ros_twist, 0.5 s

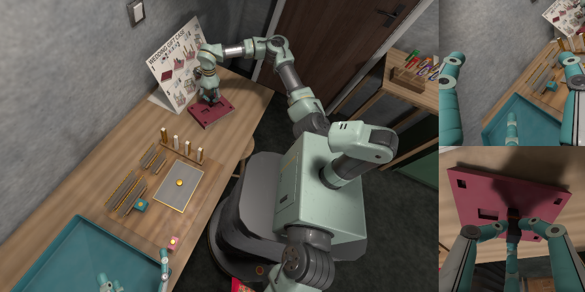R 448 -445 83, -18 7 -98, -81 -57 11, 19, tips 0 -14 146, 17 10 146, -16 9 146. L 458 337 322, 68 -73 -7, -73 -68 -10, 142, tips 0 82 147, 71 -41 147, -71 -41 147. Camera 332 302 928, 1 -50 -86, -96 -24 13

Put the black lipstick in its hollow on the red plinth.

right_twist: {linear: {x: 0.001, y: 0.001, z: -0.018}, angular: {x: 0.00, y: 0.00, z: 0.00}}
right_gripper: {position: 0.004}
right_thumb: {thumb_x: 0.000, thumb_y: -0.003, thumb_z: 0.001}
right_index: {index_x: 0.006, index_y: 0.003, index_z: 0.003}
right_middle: {middle_x: -0.005, middle_y: 0.001, middle_z: 0.002}
left_twist: {linear: {x: 0.000, y: 0.000, z: 0.000}, angular: {x: 0.00, y: 0.00, z: 0.00}}
left_gripper: {position: 0.142}
left_thumb: {thumb_x: 0.000, thumb_y: 0.000, thumb_z: 0.000}
left_index: {index_x: 0.000, index_y: 0.000, index_z: 0.000}
left_middle: {middle_x: 0.000, middle_y: 0.000, middle_z: 0.000}
